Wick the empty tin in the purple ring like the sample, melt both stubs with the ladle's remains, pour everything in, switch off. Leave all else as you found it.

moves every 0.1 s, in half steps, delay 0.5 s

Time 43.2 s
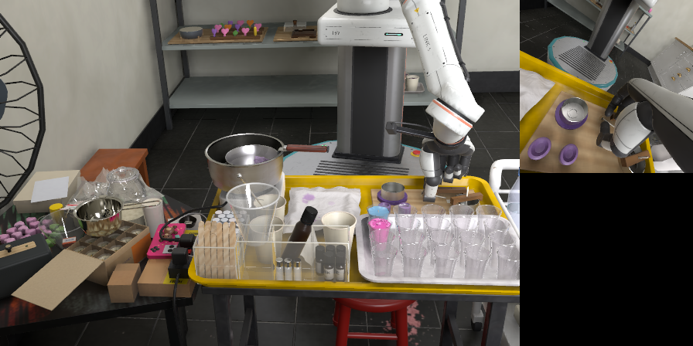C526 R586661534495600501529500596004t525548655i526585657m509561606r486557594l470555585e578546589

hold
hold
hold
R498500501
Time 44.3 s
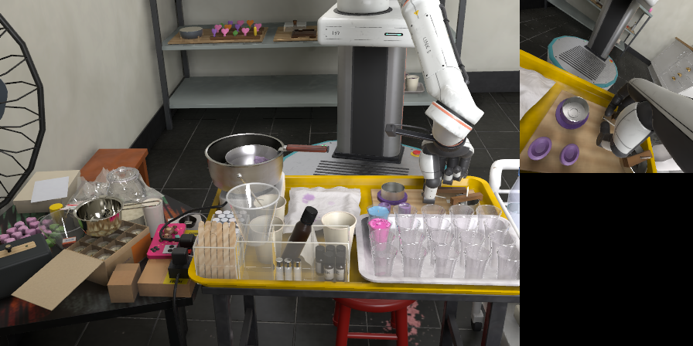C526 R586662534495600501529500596004t525548655i526585657m509561606r486557594l470555585e578547589

hold
hold
hold
hold
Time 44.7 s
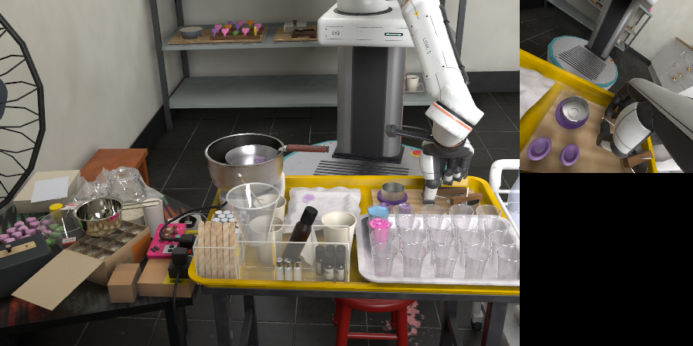C526 R586663534495600501529500596004t525548655i526585656m509561606r486557594l470555585e578548589

Rt500505500i501496501
hold
Rt500505500i501495500
Rt500504500i500495500
Ri500495500
Rt500503500i500496501
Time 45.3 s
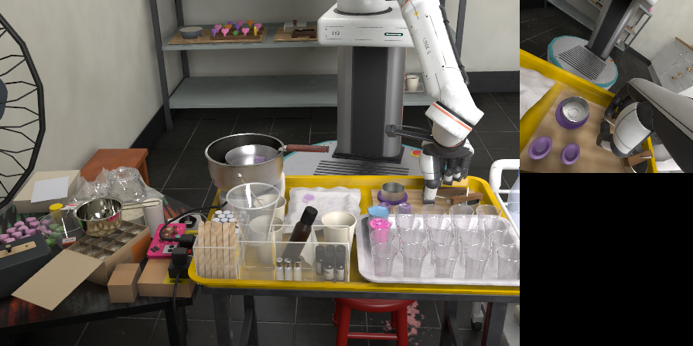C526 R586662534495600501529500596004t525548655i525585656m509561606r486557594l470555585e578548589

Rt500504500i500496501
Rt500504500
Rt500500499i500499499m500500499r500500499
R501500502t500502498i500497498m500500496r500500496l500501497
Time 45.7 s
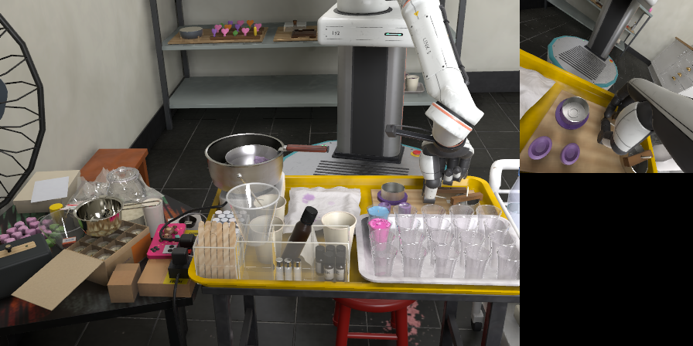C526 R586663534495600501529500596000t525554655i526580656m509561606r486557594l470555585e578548589

Ri501497498m500499495l501500496
Rt501504498m500500495r500500496l501501496
R498498501m500500495r500500496l501501496
Ri500497499m500500495r500500496
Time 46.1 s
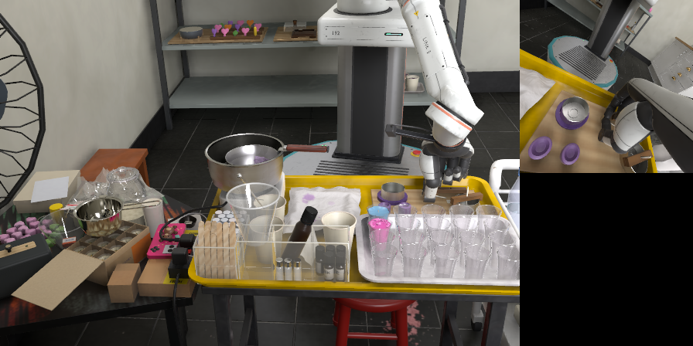C526 R586662534495600501529500596000t525557655i526576657m509561606r486557594l470555585e578547589

Rt500503499m500500496r500501496l500501497
R500500503m500500496r500501496l500501497
hold
Rm500501497r500501497l500501497
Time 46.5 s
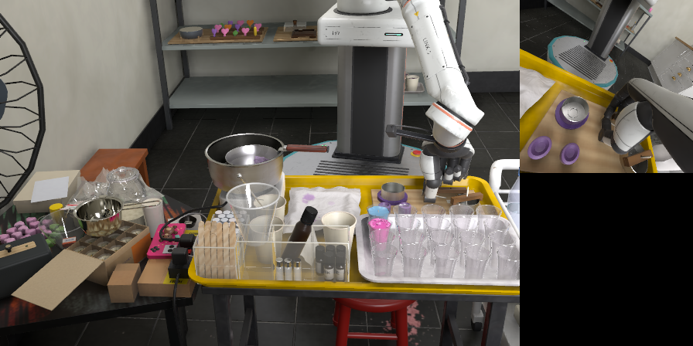C526 R587663534495600501529500596000t525556654i527575656m509561601r486557590l470556581e578548589

hold
Rm500502498r499502498
hold
hold
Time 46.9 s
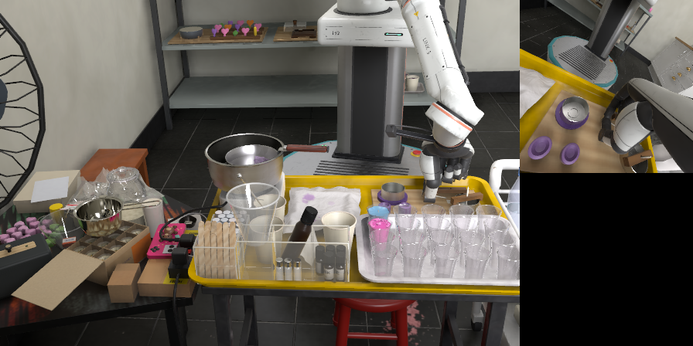C526 R586663534495600501529500596000t525557654i527575656m510561595r486558585l470558577e578548589

R498496501
R498494501
R498488501
R500484503
R500482503
R500482503
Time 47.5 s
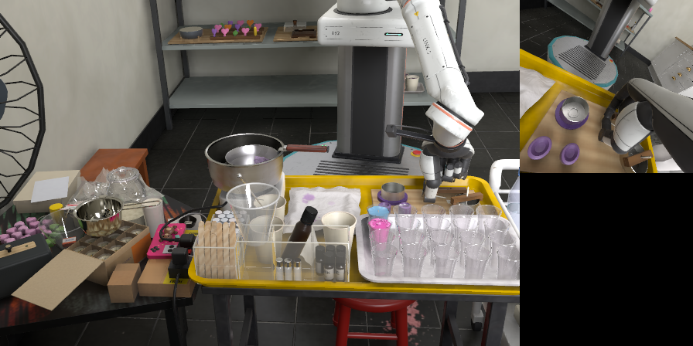C526 R587663534495600501529500596000t525557654i527575656m510564592r486560582l469559574e578548589

R498480501
R498484501
R498488501
R500492503
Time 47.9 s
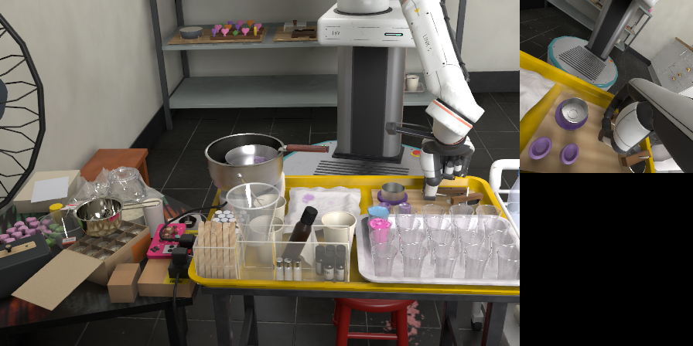C526 R586661534495600501529500596000t524557654i527575656m510564592r486560582l469559574e578545589

hold
hold
R498498501
hold
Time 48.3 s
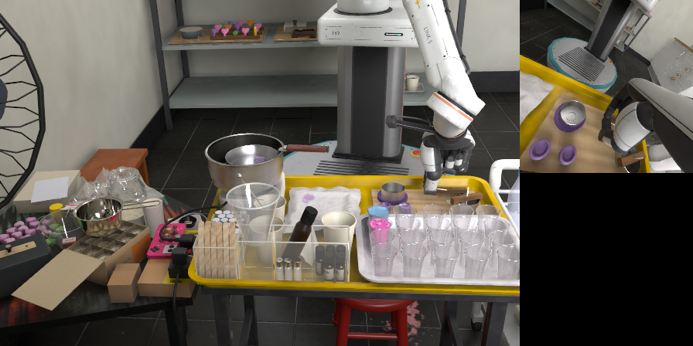C526 R586657534495600501529500596000t524557654i527575656m510564592r486560582l469559574e578541589

R498496501500502500500
R498494501500506500500
R498490501500512500500
R500486500500518500500
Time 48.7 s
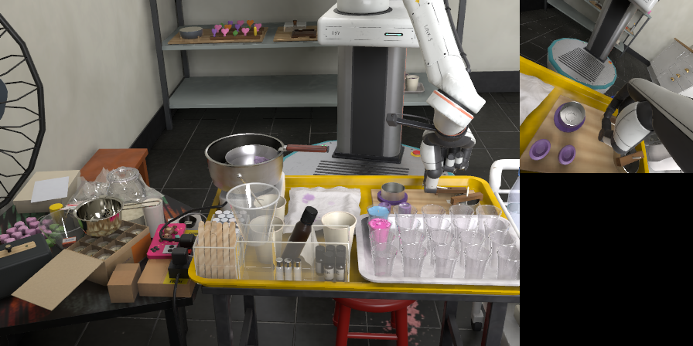C526 R587657534495600501529500596000t524557654i527575656m510564592r486560582l469559574e578541589

R499482498500522500500
R496478498500526500500
R497480500499528498500
R497482500497528497500
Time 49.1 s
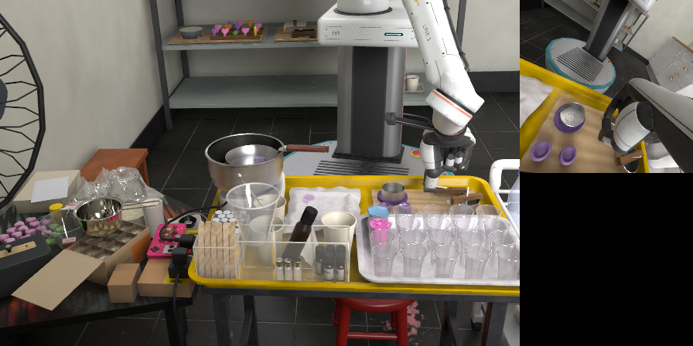C526 R586656533495600502532500595000t524557654i527575656m510564592r486560582l469559574e578541589

R496488501495528494500
R494492502492526491500
R494492502491526492500
R493492504491526492500
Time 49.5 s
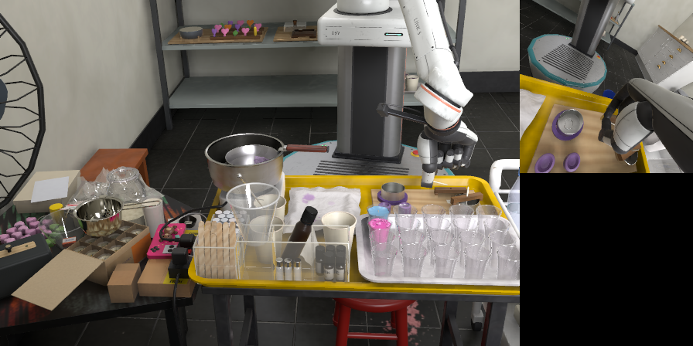C526 R586653533495600502548500588000t524557654i527575656m510564592r486560582l469559574e575536589

R495494504489526491500
R495496504489526491500
R494494505489526491500
R494494505489526491500
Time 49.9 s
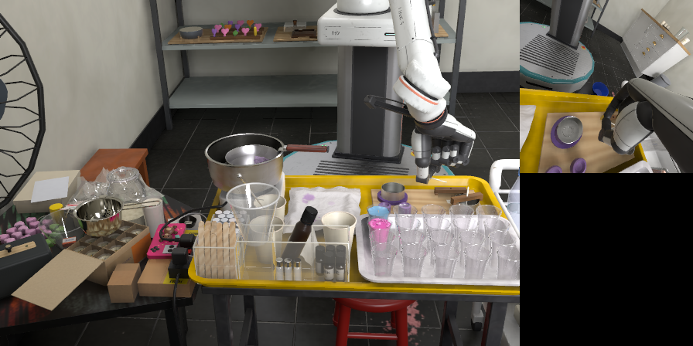C526 R586651533499600499565502576000t524557654i527575656m510564592r486560582l469559574e571527589

R494494505489524491500
R495496504489526491500
R495496504488526492500
R495496507488524492500
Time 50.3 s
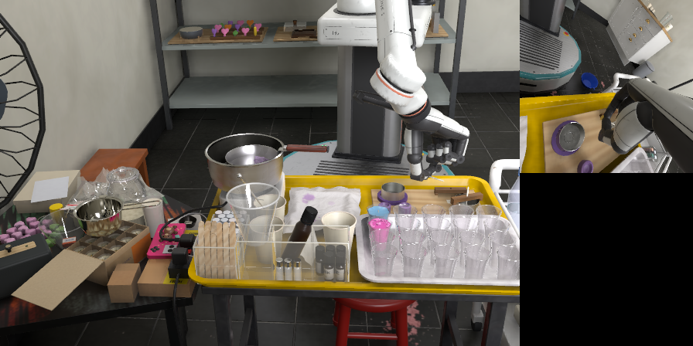C526 R585650533504600491579503561000t524557654i527575656m510564592r486560582l469559574e566517591

R495496507486522493500
R497496505483522493500
R498498507481520493500
R495500510478520496500
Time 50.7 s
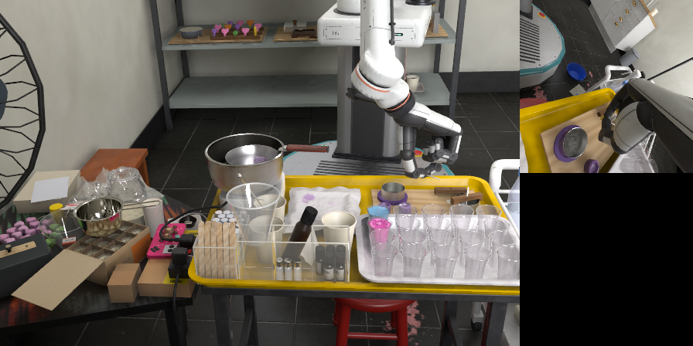C526 R584649533507598482590501544000t524557654i527575656m510564592r486560582l469559574e561509594

R496500511477518498500
R496500511477518498500
R498500510476518497500
R496500511478516496500
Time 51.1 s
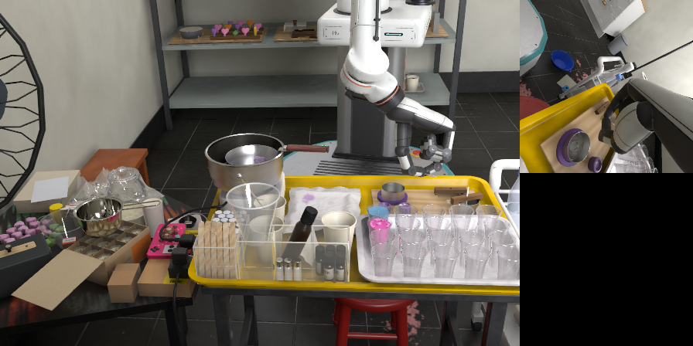C526 R584649533508595470596501528000t524557654i527575656m510564592r486560582l469559574e558502597

R497500508479516497500
R497502508477518498500
R498502510477518498500
R498502510476516500500
